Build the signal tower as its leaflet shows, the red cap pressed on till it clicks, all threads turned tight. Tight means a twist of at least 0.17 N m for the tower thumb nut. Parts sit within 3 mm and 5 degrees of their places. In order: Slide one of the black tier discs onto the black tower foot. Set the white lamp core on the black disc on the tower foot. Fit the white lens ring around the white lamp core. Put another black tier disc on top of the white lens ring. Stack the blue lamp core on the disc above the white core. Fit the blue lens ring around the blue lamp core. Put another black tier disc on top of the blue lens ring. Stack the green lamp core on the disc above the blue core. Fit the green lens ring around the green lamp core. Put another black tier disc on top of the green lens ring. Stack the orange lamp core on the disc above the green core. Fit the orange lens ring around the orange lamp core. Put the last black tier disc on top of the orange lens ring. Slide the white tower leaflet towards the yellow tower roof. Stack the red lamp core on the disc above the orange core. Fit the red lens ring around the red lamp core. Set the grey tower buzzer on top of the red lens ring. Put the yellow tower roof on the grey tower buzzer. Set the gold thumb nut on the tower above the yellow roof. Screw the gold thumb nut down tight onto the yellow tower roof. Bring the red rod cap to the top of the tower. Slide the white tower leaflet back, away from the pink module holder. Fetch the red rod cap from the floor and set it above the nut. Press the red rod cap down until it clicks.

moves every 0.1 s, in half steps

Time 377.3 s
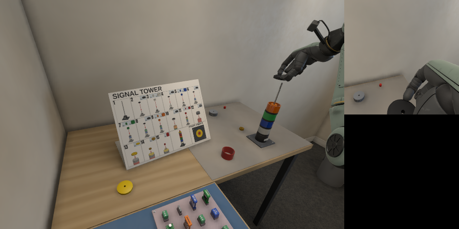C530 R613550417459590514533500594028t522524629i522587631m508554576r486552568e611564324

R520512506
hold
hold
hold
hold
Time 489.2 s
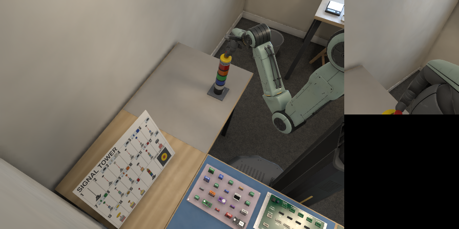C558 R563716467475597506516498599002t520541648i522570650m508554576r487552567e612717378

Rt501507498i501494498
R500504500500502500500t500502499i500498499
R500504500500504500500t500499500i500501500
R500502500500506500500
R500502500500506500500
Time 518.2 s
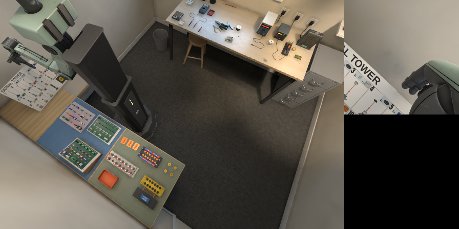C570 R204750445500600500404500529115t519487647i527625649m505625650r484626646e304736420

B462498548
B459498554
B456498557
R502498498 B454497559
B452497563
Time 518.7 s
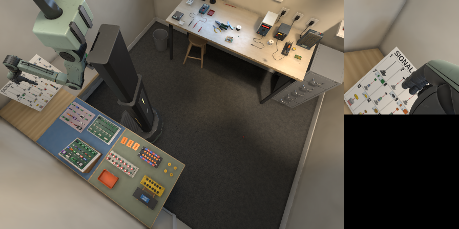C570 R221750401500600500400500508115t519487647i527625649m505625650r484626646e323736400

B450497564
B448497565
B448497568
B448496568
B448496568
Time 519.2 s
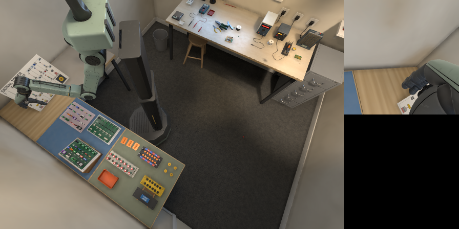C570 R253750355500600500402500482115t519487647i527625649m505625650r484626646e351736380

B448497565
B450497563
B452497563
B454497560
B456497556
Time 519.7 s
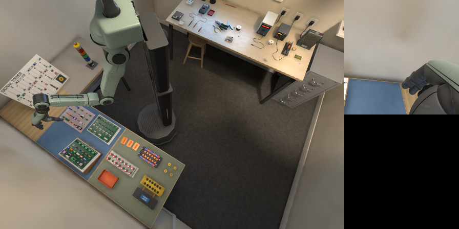C570 R292750321500600500409500459115t519487647i527625649m505625650r484626646e382736369

B459497552
B463498547
B466498541
B470498537
R497502500 B475498532
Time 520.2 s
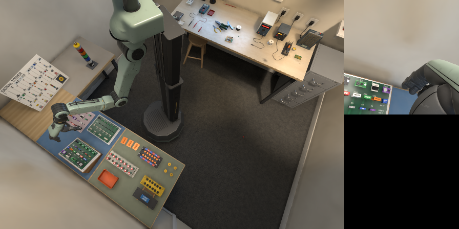C570 R325749304500600500417500444115t519487647i527625649m505625650r484626646e407736366

R497500500 B480499525
B484499519
R496502502 B489499514
R496502502 B494499509
hold
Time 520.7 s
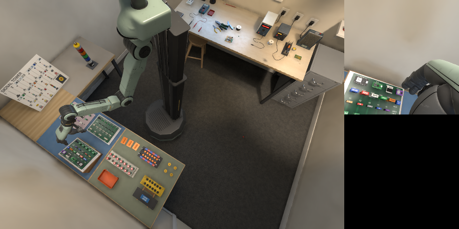C570 R336749300500600500420500440115t519487647i527625649m505625650r484626646e416736367

hold
hold
hold
hold
hold
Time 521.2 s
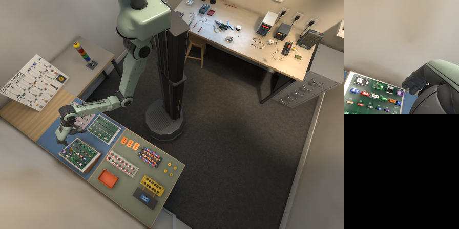C570 R336750300500600500421500439115t519487647i527625649m505625650r484626646e416736366

hold
hold
B500500500
hold
hold
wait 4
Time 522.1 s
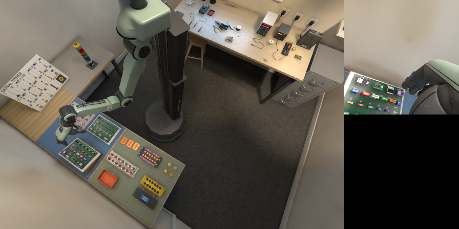C570 R336750300500600500421500439115t519487647i527625649m505625650r484626646e416736366

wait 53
E503501
E519504
E547510
E581516
E611522
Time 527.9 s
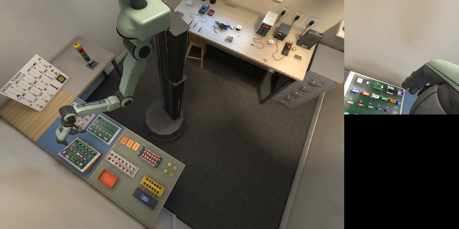C570 R336750300500600500421500439115t519487647i527625649m505625650r484626646e416736366

E630526
E637527
E629526
E608522
E575515
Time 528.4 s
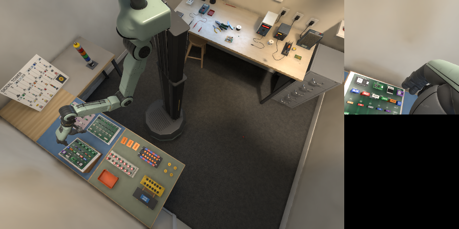C570 R336750300500600500421500439115t519487647i527625649m505625650r484626646e416736366

hold
hold
hold
hold
hold
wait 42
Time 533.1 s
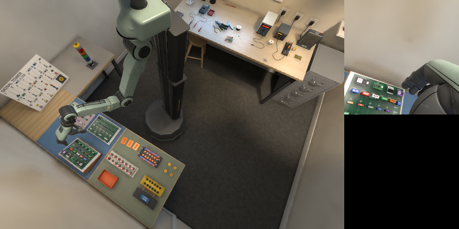C570 R336750300500600500421500439115t519487647i527625649m505625650r484626646e416736366

R487500520500504498500
R473500544500510498500
R462502565503514496500
R458502579503518496500
R456502588503520494500
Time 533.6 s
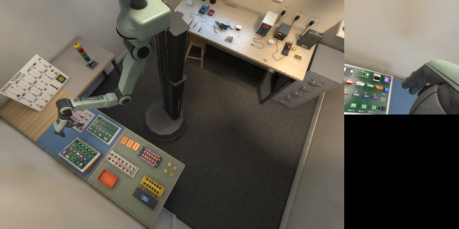C570 R327750315503600501414503449115t519487647i527625649m505625650r484626646e413736371

R457504595503520494500
R459506597503520494500
R463508600503522492500
R467508600503522492500
R469510600505520493500
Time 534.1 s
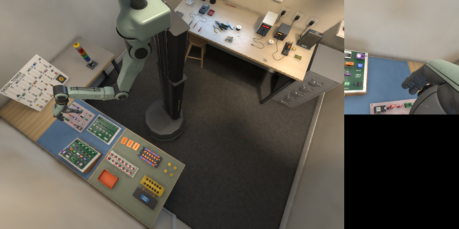C570 R317752342510599502406510468115t519487647i527625649m505625650r484626646e408736379

R474512601505520493500
R478512602503522490500
R482514604502522490500
R486516605502522488500
R490520604504522488500
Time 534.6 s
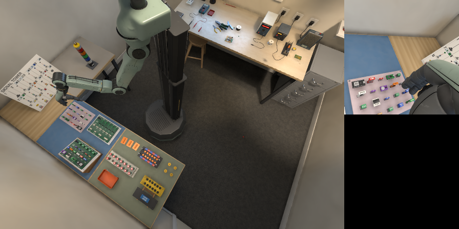C570 R312756371521598500403520488115t519487647i527625649m505625650r484626646e404735389

R494520604504522488500
R500524603502522486500
R503526602500522484500
R509530600500520484500
R513534599501520482500
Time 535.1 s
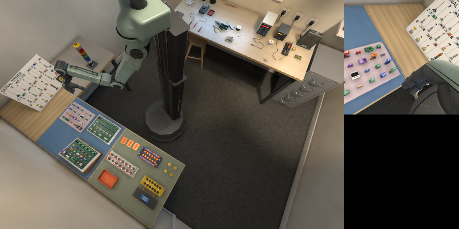C570 R314764399534594495406535508115t519487647i527625649m505625650r484626646e402734400

R519536598499522480500
R524540595499522480500
R531546592497522477500
R535550586496520475500
R541554577496520473500
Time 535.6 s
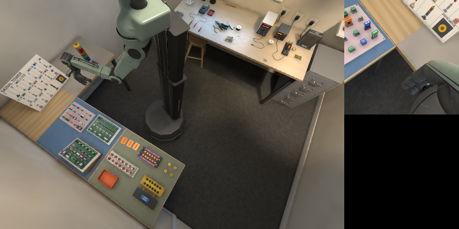C570 R323776424552583482420555524115t519487647i527625649m505625650r484626646e400732411

R544556567494518471500
R550560556493516469500
R554560543493514469500
R556558529490512470500
R556554519490510470500
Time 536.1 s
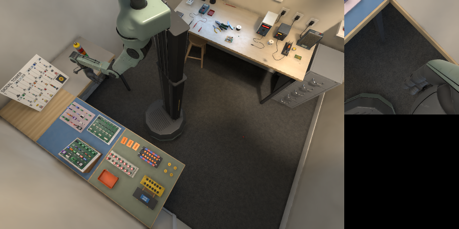C570 R338791436571562467445578528115t519487647i527625649m505625650r484626646e397728420

R549546508492506474500
R540536500495504479500
R523518497498502490500
hold
R500500500500500500500
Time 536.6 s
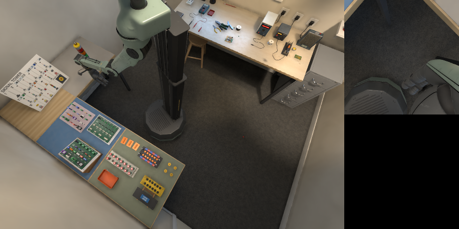C570 R346797436577551462456586526115t519487647i527625649m505625650r484626646e395726422

hold
hold
hold
hold
hold
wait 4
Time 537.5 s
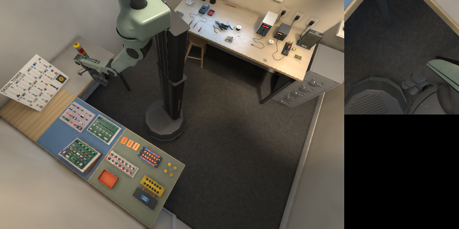C570 R346797436577551462456586526115t519487647i527625649m505625650r484626646e395725423

hold
hold
R511508520502506502500
R526518542503512505500
R541524561503516507500
R550526572505520509500
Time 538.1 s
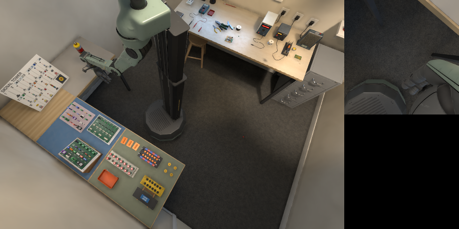C570 R352801446571555456456584532115t519487647i527625649m505625650r484626646e401729426

R556526581506524511500
R562526584506524511500
R564524585507524509500
R566520585509526509500
R568516583511526510500
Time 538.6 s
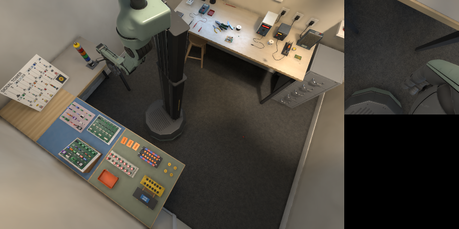C570 R368808469553565445457576548115t519487647i527625649m505625650r484626646e416735432

R571516582511526510500
R571514580511526510500
R573510580511526508500
R575508578511524506500
R575506576513524506500
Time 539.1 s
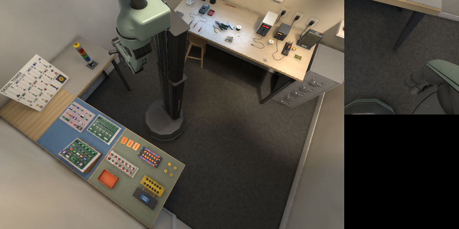C570 R385811489534573441464568564115t519487647i527625649m505625650r484626646e430739436

R575504568511522506500
R570502559511520506500
R558500547510518503500
R543500535508512503500
R521500519504506501500
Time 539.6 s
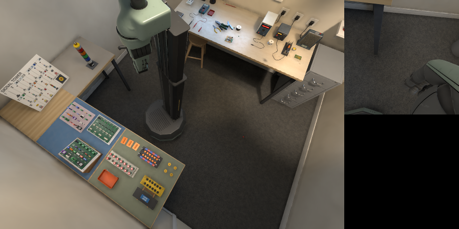C570 R403812504519580443474560575115t519487647i527625649m505625650r484626646e439740438

R505500505
hold
hold
hold
hold
R500502500
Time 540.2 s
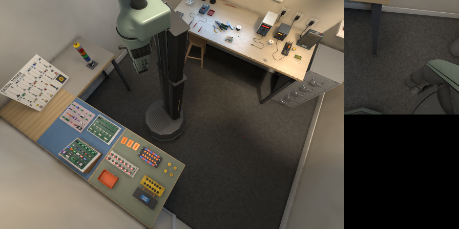C570 R403812504519580443475560576115t519487647i527625649m505625650r484626646e439740438

R500506500e500508498
R500514500e500514498
R500520500e500522498
R500524500e500526500
R500530500e500532498
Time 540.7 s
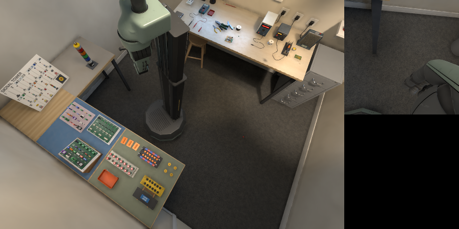C570 R403817504519580443475560576115t519487647i527625649m505625650r484626646e439745438

R500538500e500538498
R500544500e500542498
R500548500e500542500
R500550500e500542500
R500546500e500542498
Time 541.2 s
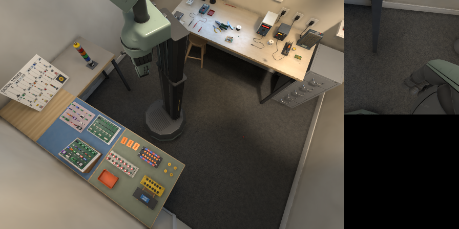C570 R403829504519580443475560576115t519487647i527625649m505625650r484626646e439756438

R500542500e500542498
R500540500e500542498
R500540500e500542498
R500540500e500542498
R500542500e500542498
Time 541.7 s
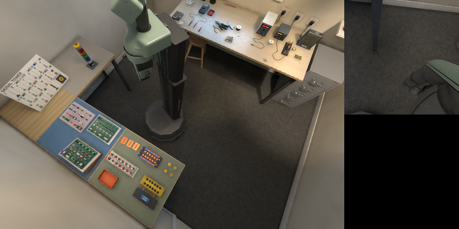C570 R403841504519580443475560576115t519487647i527625649m505625650r484626646e439768438

R500542500e500542498
R500544500e500542498
R500542500e500542498
R500542500e500542498
R500540500e500542498
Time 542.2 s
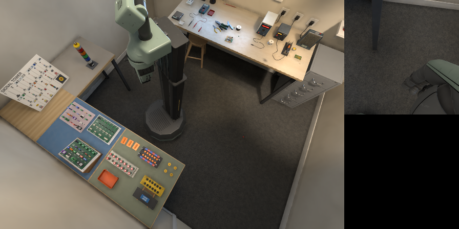C570 R403853504519580443475560576115t519487647i527625649m505625650r484626646e439779438

R500538500e500542498
R500542500e500542498
R500542500e500542498
R500542500e500542498
R500542500e500542498
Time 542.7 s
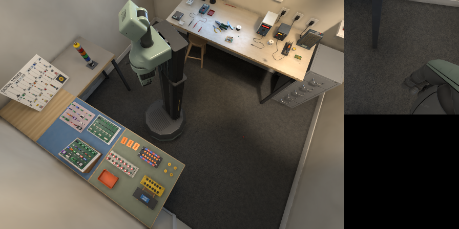C570 R403864504519580443475560576115t519487647i527625649m505625650r484626646e439791438

R500540500e500542498
R500542500e500542498
R500540500e500542498
R500542500e500542498
R500544500e500542498
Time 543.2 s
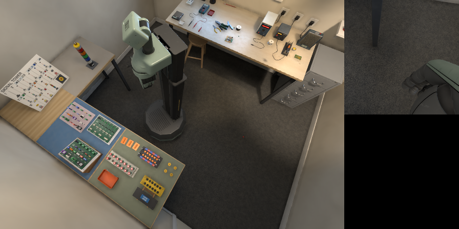C570 R403876504519580443475560576115t519487647i527625649m505625650r484626646e439802438

R500540500e500542498
R500540500e500542498
R500542500e500542498
R500542500e500542498
R500542500e500542498
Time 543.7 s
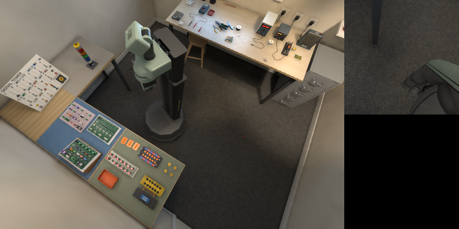C570 R403887504519580443475560576115t519487647i527625649m505625650r484626646e439814438

R500540500e500542498
R500540500e500542498
R500542500e500542498
R500542500e500542498
R500542500e500542498
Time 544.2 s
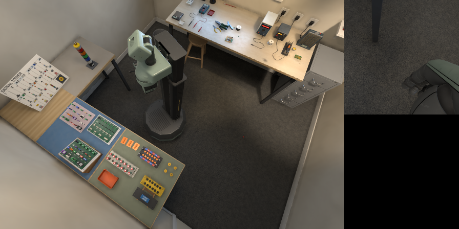C570 R403899504519580443475560576115t519487647i527625649m505625650r484626646e439826438

R500542500e500542498
R500540500e500542498
R500536500e502542498
R500530500e502542498
R500524500e502534498
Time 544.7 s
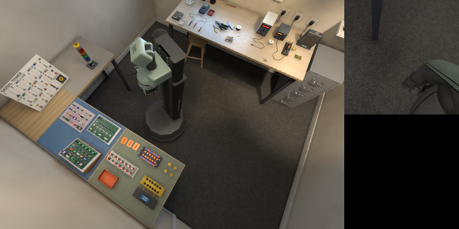C570 R403909505519580443475560576115t519487647i527625649m505625650r484626646e439837438

R502518498e500522498
R500512500e500510498
R500506500
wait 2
R500502500
hold
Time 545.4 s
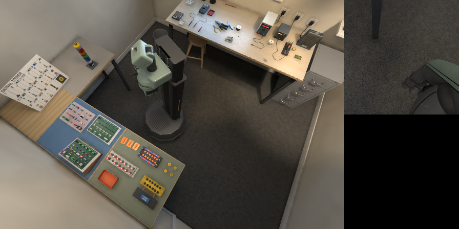C570 R403912504519580443475560576115t519487647i527625649m505625650r484626646e439840438

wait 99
E504500
E518498
E541495
E569491
E597487
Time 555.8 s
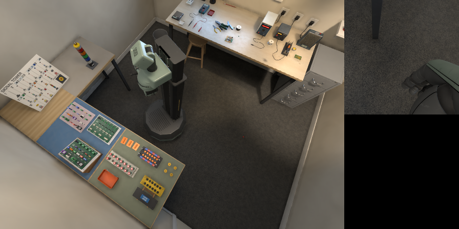C570 R403912504519580443475560576115t519487647i527625649m505625650r484626646e439840438

E622484
E643481
E657479
E666478
E668478
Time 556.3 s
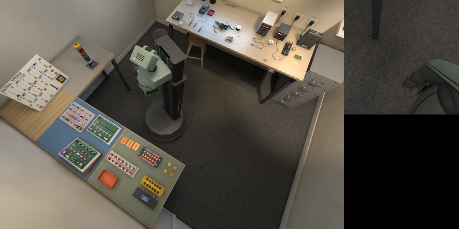C570 R403912504519580443475560576115t519487647i527625649m505625650r484626646e439840438

E663479
E651481
E633483
E611485
E584489
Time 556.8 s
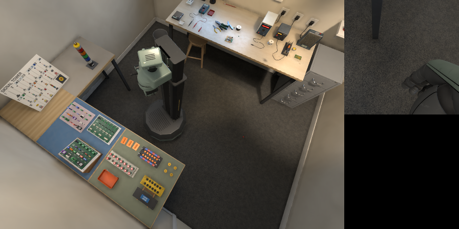C570 R403912504519580443475560576115t519487647i527625649m505625650r484626646e439840438

E554493
hold
hold
hold
hold
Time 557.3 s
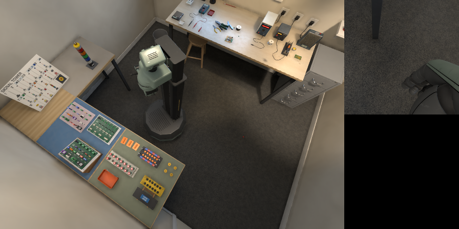C570 R403912504519580443475560576115t519487647i527625649m505625650r484626646e439840438

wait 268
Ri499500500m500498500
Ri497500500m500479498r500487501
Ri495500499m500444479r500450492
Ri494500499m502436456r502429465
Ri495500499m503451448r503439438
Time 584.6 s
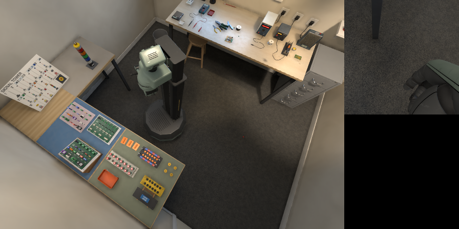C570 R403912504519580443475560576088t519487647i522625648m506563619r484564626e439840438

Rm502480463r503470444
hold
Rm500499493
Rm500500495r500500497
hold
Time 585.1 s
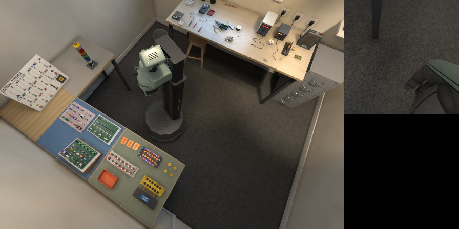C570 R403912504519580443475560576082t519487647i520625648m508552591r486548581e439840438

R491502491500498504500t500508501i500490502
R475504478498492512500t501511501i500486502
R460508463499488520500t500513501i500485502
R448508453498484526500t500512500i500488500
R441506444497482528500t500511500i500489500
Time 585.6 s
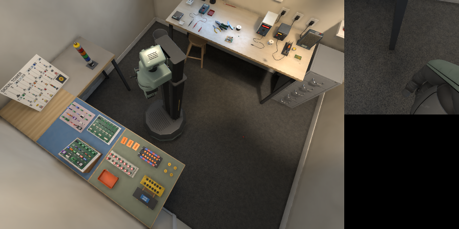C570 R393914496512581443457556571057t519503649i520606650m507552590r486548580e440843433

R440500442498484530500t500511500i500490500
R443498441497484532500t500511500i500490500
R444494439497484532500t500511500i500489500
R447488438498486533500t500510500i500489500
R448484436498486533500t500510500i500490500
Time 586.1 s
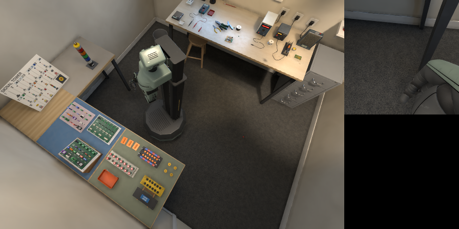C570 R377912479497582443433541562033t520519649i520590650m507552589r486548580e444846422

R450480436496486534500t500510500i500495500
R453476435496488534500t500499500
R456472434498488535500t500503499i500493499m500500499r500501498
R458470433498488535500t500500499i500498500m501500500r500501500
R462466435498490535500t500504500
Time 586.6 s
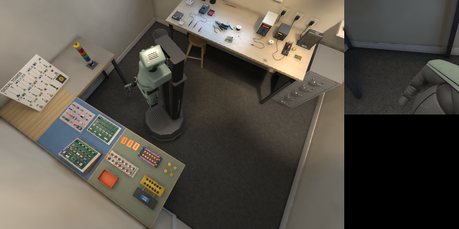C570 R364906463481578441417520553024t520525648i520583650m508552589r486549579e449849411

R467462438497492532500i500498500m500500501
R472462445496494529500t500506500i500493499m500500498r500500498
R480468456496494525500t500501500i499500500m499500500r500499500
R488478471498496517500
R496490487r500500501
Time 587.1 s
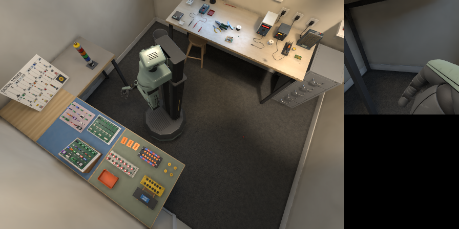C570 R357896449467571438412500547020t520528648i520583650m508552589r486548579e453850403

R499498497i500502500
hold
hold
R500502500
R500508500e500508500
